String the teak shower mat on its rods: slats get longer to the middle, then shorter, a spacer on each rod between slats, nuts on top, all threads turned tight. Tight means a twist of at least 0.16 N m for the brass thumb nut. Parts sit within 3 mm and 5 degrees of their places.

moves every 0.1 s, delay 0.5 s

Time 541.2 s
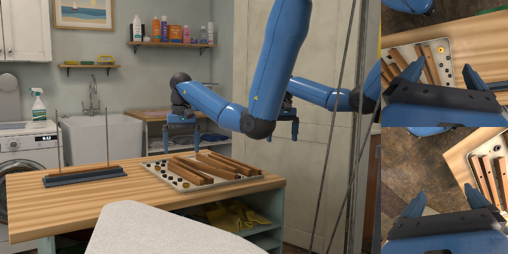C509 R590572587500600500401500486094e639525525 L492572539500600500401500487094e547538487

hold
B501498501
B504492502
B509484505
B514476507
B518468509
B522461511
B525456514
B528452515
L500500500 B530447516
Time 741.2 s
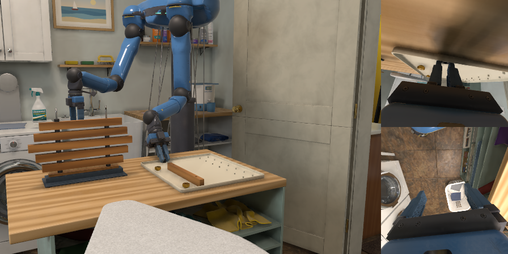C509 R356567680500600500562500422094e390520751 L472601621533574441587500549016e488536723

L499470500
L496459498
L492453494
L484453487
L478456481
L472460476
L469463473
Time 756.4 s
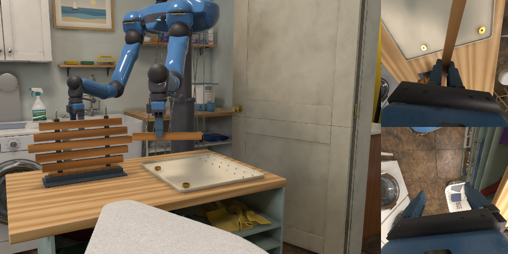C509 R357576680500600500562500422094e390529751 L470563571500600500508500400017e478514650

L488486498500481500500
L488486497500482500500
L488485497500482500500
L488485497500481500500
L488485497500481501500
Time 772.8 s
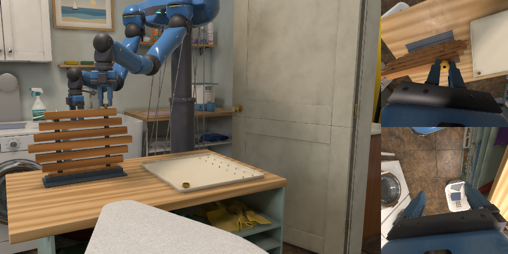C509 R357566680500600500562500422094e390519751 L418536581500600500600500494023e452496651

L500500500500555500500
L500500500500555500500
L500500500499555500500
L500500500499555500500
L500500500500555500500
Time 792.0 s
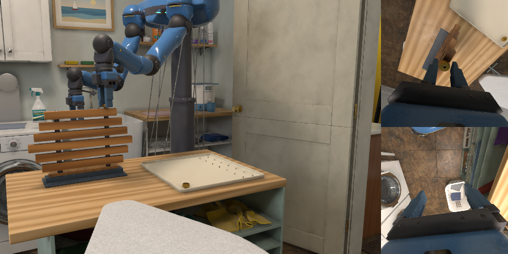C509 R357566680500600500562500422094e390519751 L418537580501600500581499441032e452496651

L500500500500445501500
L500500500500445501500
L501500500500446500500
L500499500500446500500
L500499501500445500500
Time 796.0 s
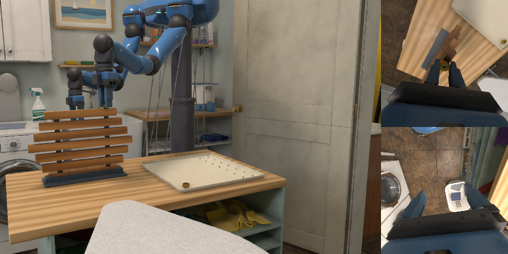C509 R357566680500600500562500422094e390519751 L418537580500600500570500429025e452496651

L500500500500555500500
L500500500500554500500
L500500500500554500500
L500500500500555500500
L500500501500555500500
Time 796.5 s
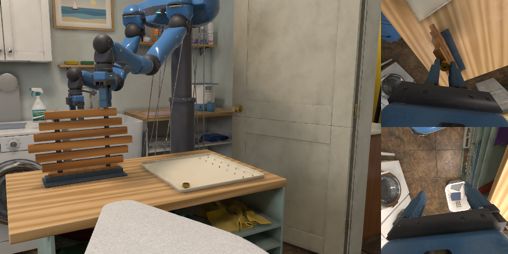C509 R357566680500600500562500422094e390519751 L418537580500600500473500404025e452496651

L500500501500555500500
L500500500500543500500
L500500500500520500500
L500500500500505500500
hold
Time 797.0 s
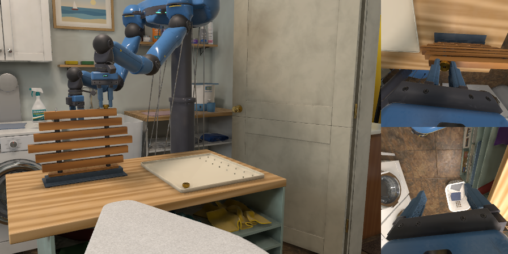C509 R357566680500600500562500422094e390519751 L418537580500600500403500474025e452496650

hold
L500500500500500500510
L500500500500500500507
hold
hold
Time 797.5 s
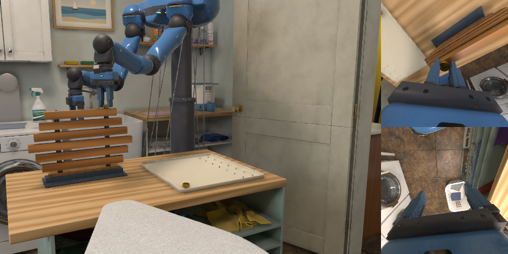C509 R357566680500600500562500422094e390519751 L418537580500600500403500523025e452496651

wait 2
L500499501500488500500
L500499501500467500500
L500499500500452500500
L501500500500448500500
L501500500500448500500
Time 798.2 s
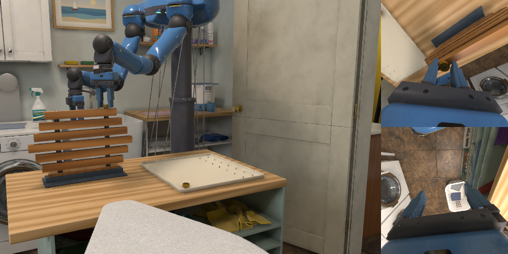C509 R357566680500600500562500422094e390519751 L418537580500600500403500523032e452496651

L500500500500448500500
L500499500500447500500
L500499501500447500500
L500499501500448500500
L500500501500448500500
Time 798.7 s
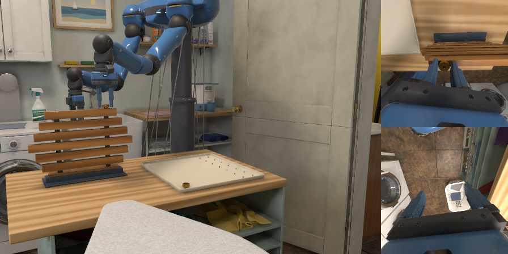C509 R357566680500600500562500422094e390519751 L418537580500600500408500461032e452496651

L500500500500448500500
L500500500500448500500
L500499500500447500500
L500499500500447500500
L500500500500448500500
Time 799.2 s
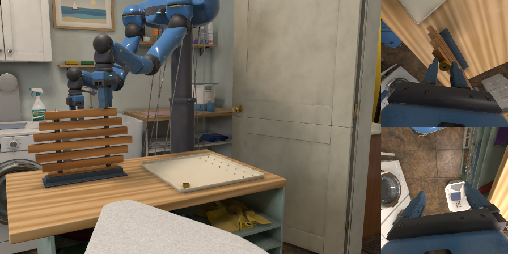C509 R357566680500600500562500422094e390519751 L418537580500600500483500402032e452496651

L500500501500448500500
L501499501500448500500
L501499500500448500500
L500500500500447500500
L500500500500447500500
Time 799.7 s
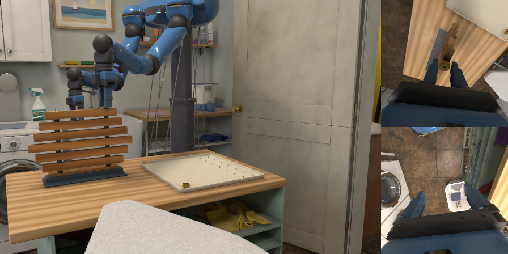C509 R357566680500600500562500422094e390519751 L418537580500600500574500432032e452496651

L500499500499448500500
L500499500499448500500
L500500501500448501500
L500500501500448501500
L501500500500447500500
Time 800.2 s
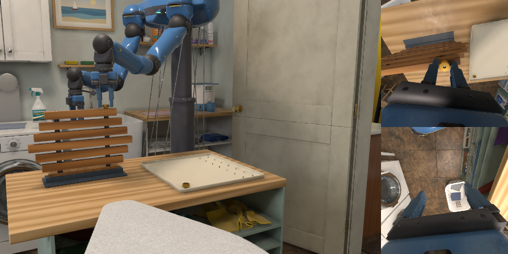C509 R357566680500600500562500422094e390519751 L418537580500600500597500525032e452496651

L500500500500447500500
L500499500500460500500
L500499500500481500500
hold
hold
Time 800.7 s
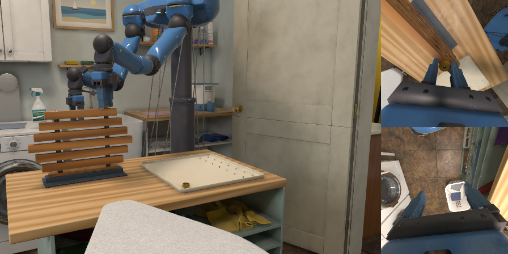C509 R357566680500600500562500422094e390519751 L418537581500600500531500595032e452496651

L500500501500501500468
hold
L500499500500500500500
L500499500
hold
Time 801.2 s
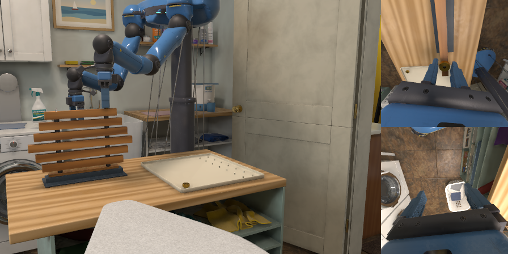C509 R357566680500600500562500422094e390519751 L418537580500600500474500597032e452496651

hold
L500499500500511500500
L500499500500532500500
L500499500500546500500
L500499500500549500500
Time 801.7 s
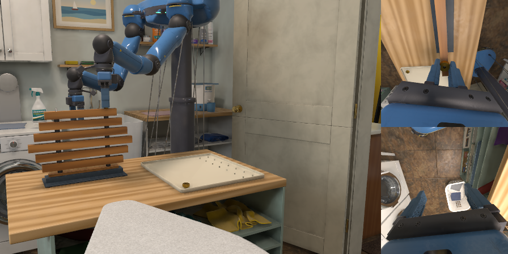C509 R357566680500600500562500422094e390519751 L418537580500600500475500597023e452496651

L500499500500549500500
L500499500500550500500
L500499501500550500500
L500499501500550500500
L500499500500550500500
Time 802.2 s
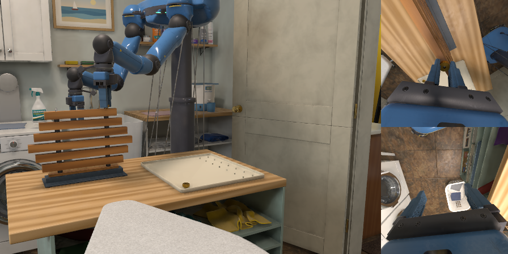C509 R357566680500600500562500422094e390519751 L418537580500600500525500597023e452496651

L500499500500550500500
L500499500500550500500
L500499500500550500500
L500499500500550500500
L500499500500550500500
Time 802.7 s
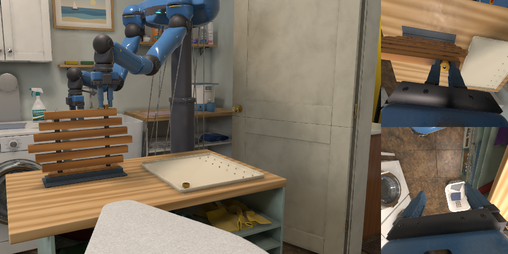C509 R357566680500600500562500422094e390519751 L418537581500600500593500536023e452496651

L500499501500551500500
L499499501499550500500
L499499500499550500500
L500499500500550500500
L500499500500550500500
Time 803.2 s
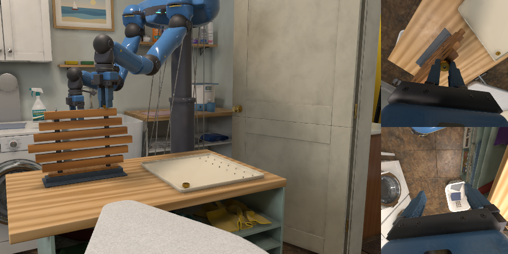C509 R357566680500600500562500422094e390519751 L418537580500600500584500445023e452496651

L500499500500550500500
L500499500500539500500
L500499501500519500500
hold
hold
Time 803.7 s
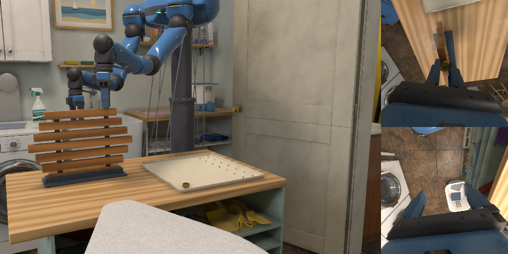C509 R357566680500600500562500422094e390519751 L418537580500600500503500400023e452496651

hold
hold
hold
hold
hold
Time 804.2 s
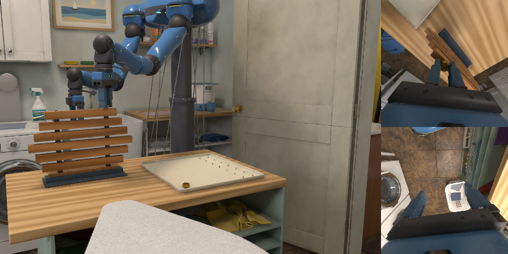C509 R357566680500600500562500422094e390519751 L418537580500600500460500408023e452496651

L500499501500505500500
L500499501500508500500
L500499501500506500500
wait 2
L500499501500502500513
hold
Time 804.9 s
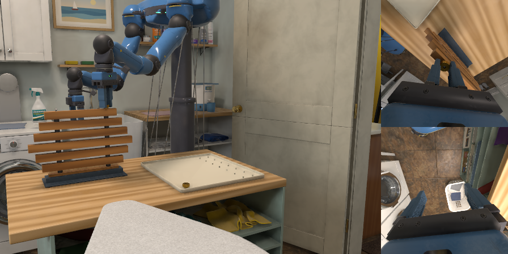C509 R357566680500600500562500422094e390519751 L418537580500600500458500409023e452496651

hold
hold
hold
hold
hold
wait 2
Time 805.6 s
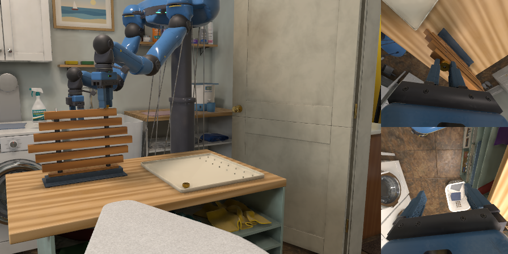C509 R357566680500600500562500422094e390519751 L418537581500600500455500411032e452496651

hold
L501500500
hold
L500500500
hold
L500499500
L500498500
L501493500
L503488499500499500500
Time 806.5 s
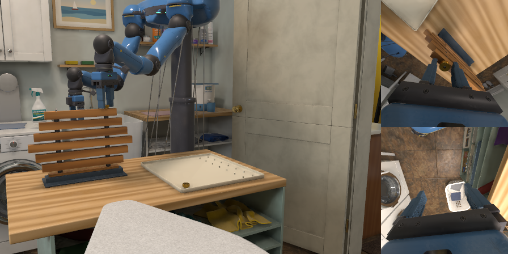C509 R357566680500600500562500422094e390519751 L418537581500600500453500412036e452496651

L512489495499496500500
L522492491500493500500
L534494486500489499500
L544495481500485499500
L549496480500484499500
L551496480500483499500
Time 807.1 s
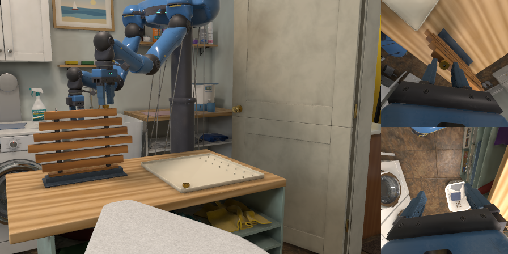C509 R357566680500600500562500422094e390519751 L419534580500600500455500411036e452495650

L551495481499483499500
L551494483499483500500
L551493486500482500500
L552492488500482500500
L553492491500482500500
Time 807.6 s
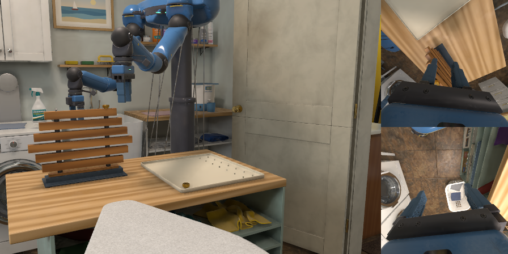C509 R357566680500600500562500422094e390519751 L441531571501600500478500402036e461494646

L553491492500482500500
L552490494500482500500
L552489495500483500500
L553489496499483500500
L553490496499483500500
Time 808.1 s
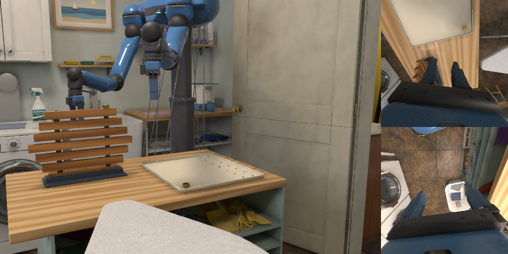C509 R357566680500600500562500422094e390519751 L470528563501600500512500401036e475490640

L553491496500483500500
L552491496500483500500
L547494497500485500500
L540497497499487500500
L526502499499491500500
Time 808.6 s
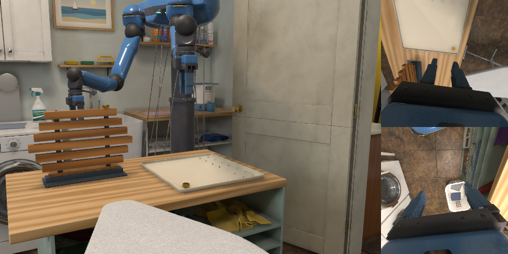C509 R357566680500600500562500422094e390519751 L499523560501600500545500410036e490485637

L513505500500496500500
L504506499
L501505499
L500503500
hold
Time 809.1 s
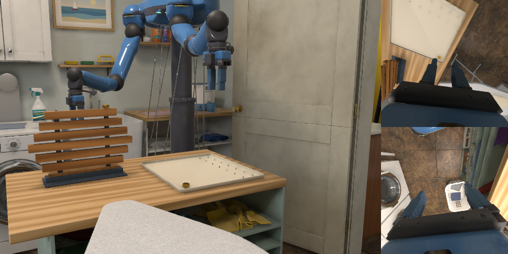C509 R357566680500600500562500422094e390519751 L524520558500600500568500427036e505475635

L500500501
hold
hold
B503499500
B509498500
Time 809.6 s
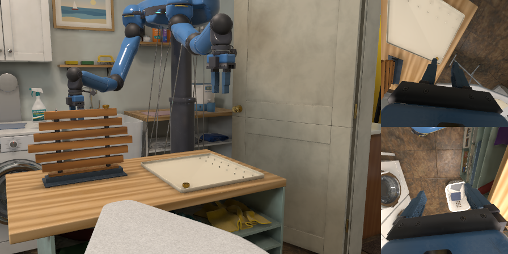C509 R357566680500600500562500422094e390519751 L526522558500600500569500428036e506474635

B515497500
B520496500
B525494500
B528494500
B530494499
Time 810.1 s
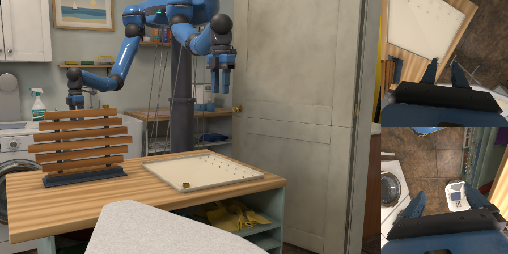C509 R356565680500600500562500422094e390519751 L526522558500600500569500428036e506474635

B531493499
B531493500
B529494500
B526494500
B523495500
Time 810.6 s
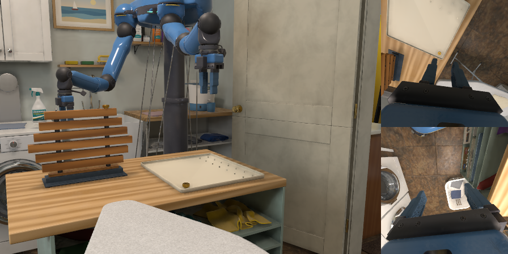C509 R344566673500600500562500422094e380519745 L514523551500600500569500428036e496474629

B518496500
B512497500
B506498500
hold
hold
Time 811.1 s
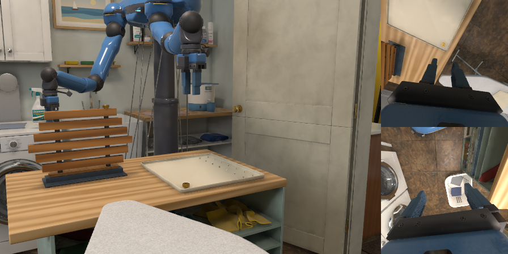C509 R330566665500600500562500422094e365519737 L499523542500600500569500428036e481474620

hold
hold
hold
hold
R500501500 L500501500
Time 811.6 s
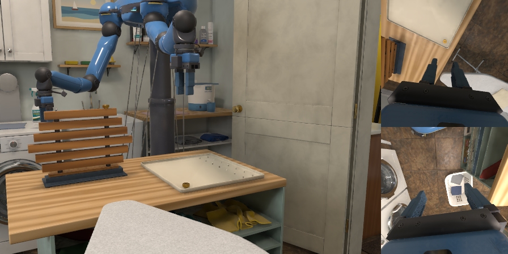C509 R326566663500600500562500422094e360519734 L495523540500600500569500428036e476474617

R500504501e500505500 L501504501e500504500
R501508501e500510500 L501508501e500510500
R501513500e500514500 L500513501e500515500
R500517500e500517500 L500517500e500518500
R499521500e500520500 L499521499e500520500
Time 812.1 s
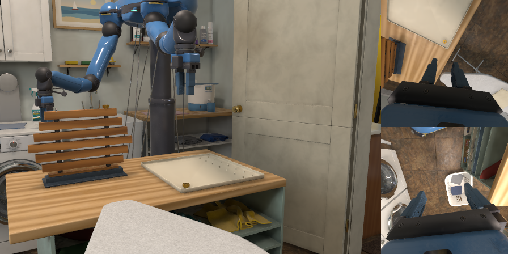C509 R326566662500600500562500422094e360519734 L495523540500600500569500428036e476474617

R499525500e500521500 L500525500e500521500
R500524500e500520500 L500523500e500521500
R500522500e500520500 L500521501e500521500
R501520500e500520500 L500520501e500520500
R500518500e500520500 L500519501e500520500
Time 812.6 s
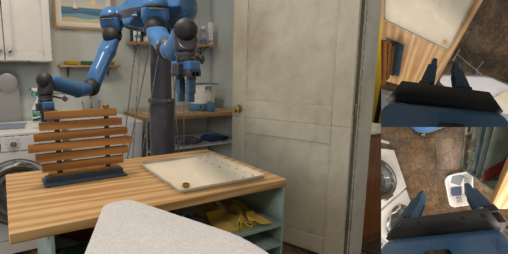C509 R326573663500600500562500422094e360525734 L496530541500600500569500428036e476480617

R500518500e500520500 L500518500e500519500
R500520500e500520500 L500520500e500520500
R500520501e500520500 L500520500e500520500
R500518501e500520500 L500518500e500519500
R500519500e500520500 L500519500e500519500
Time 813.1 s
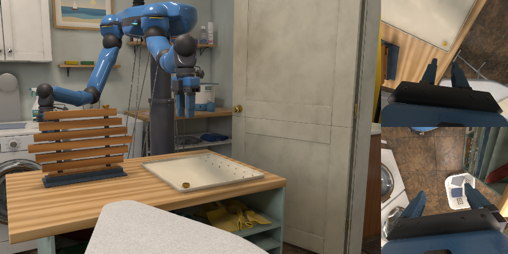C509 R326586663500600500562500422094e360536734 L495543541500600500569500428036e476492617

R500520500e500520500 L500519501e500520500
R500519500e500520500 L500519501e500520500
R500519500e500520500 L500520500e500520500
R500519500e500520500 L500520500e500520500
R500520500e500520500 L500519500e500520500
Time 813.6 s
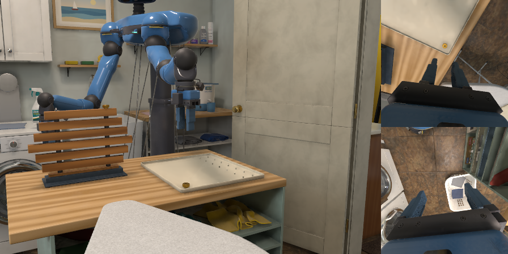C509 R326596663500600500562500422094e360547734 L495553540500600500569500428036e476503617

R500520500e500520500 L500520500e500520500
R500519501e500520500 L500518500e500520500
R500520501e500520500 L500519500e500520500
R500520500e500520500 L500519500e500520500
R500519500e500520500 L500520501e500521500
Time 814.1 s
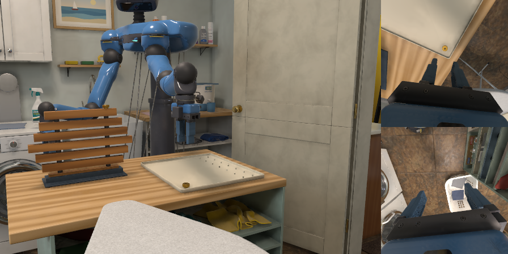C509 R326608663500600500562500422094e360558734 L495565540500600500569500428036e476514617

R500518500e500520500 L500519501e500520500
R500519500e500520500 L501519500e500520500
R500520500e500521500 L501520500e500520500
R500519500e500521500 L500519500e500520500
R500515500e500520500 L500515500e500520500
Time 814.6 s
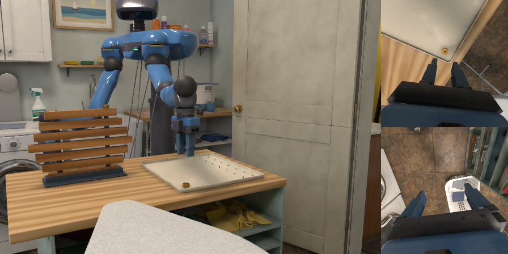C509 R326619663500600500562500422094e360570734 L495576540500600500569500428036e476525617

R500511501e500516500 L500510500e500515500
R500506501e500508500 L500506501e500508500
hold
hold
hold
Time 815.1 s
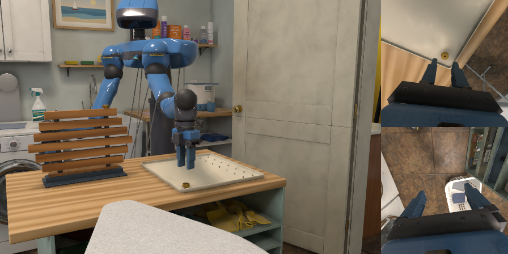C509 R326629663500600500562500422094e360581734 L495586540500600500569500428036e476536617

L500510499
L500519499
L500523499
L500523499
L500520500
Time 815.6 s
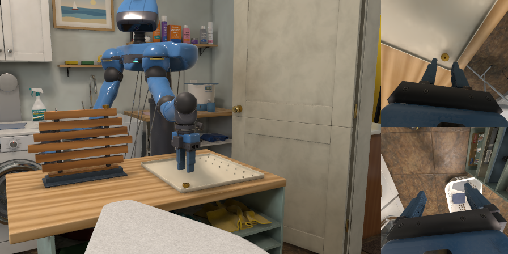C509 R326631663500600500562500422094e360585734 L495588540500600500569500428036e476540617

L500516500
L500509500
hold
hold
L500500500500500500464
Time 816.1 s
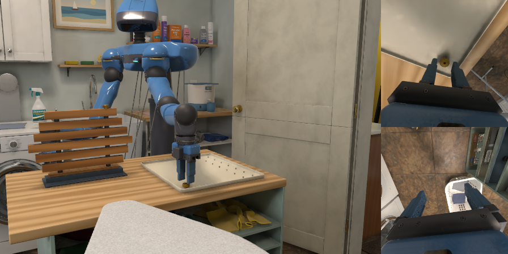C509 R326632663500600500562500422094e360585734 L495599540500600500569500428036e476540617

hold
hold
hold
R500500500
hold
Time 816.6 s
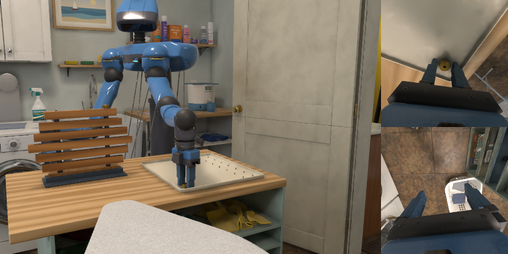C509 R326632663500600500562500422094e360585734 L495602540500600500569500428036e476541617

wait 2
R500499500 L500499501
R500496500e500497500 L500496501e500498501
R500491500e500492500 L501491500e500491500
R500487501e500487500 L501486500e500486500
R500483501e500483500 L500482501e500483500
R500480501e500480500 L500479501e500481500
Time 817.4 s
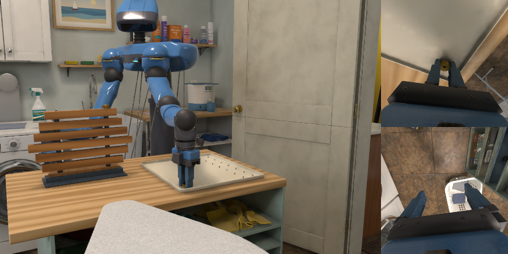C509 R326632663500600500562500422094e360585734 L495602540500600500569500428023e476540617

R500476500e500479500 L500476500e500480500
R500474500e500479499 L500474500e500480500
R500477500e500480499 L500476500e500480500
R500480500e500480500 L500479500e500481500
R500481500e500481500 L500481501e500481500
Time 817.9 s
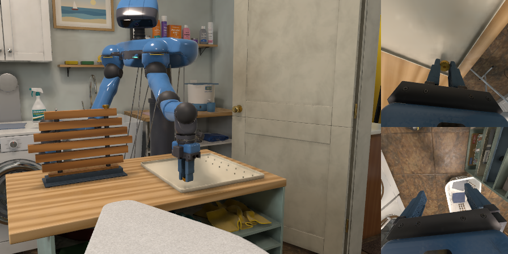C509 R326625663500600500562500422094e360580734 L496595540500600500569500428023e476535617

R500481500e500480500 L500481501e500481500
R500480501e500480500 L500480500e500480500
R500481501e500480500 L500480500e500480500
R500480500e500480500 L500479500e500480500
R500480500e500480500 L500480501e500481500
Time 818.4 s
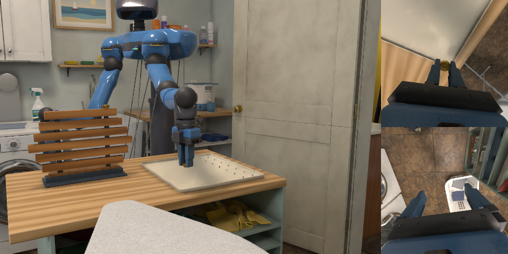C509 R326612663500600500562500422094e360569734 L496583540500600500569500428023e476524617

R500480500e500480500 L500480500e500480500
R501482501e500481500 L500481500e500480500
R500482501e500481500 L500481500e500481500
R500480500e500480500 L500480501e500481500
R500478500e500479500 L500478501e500480500
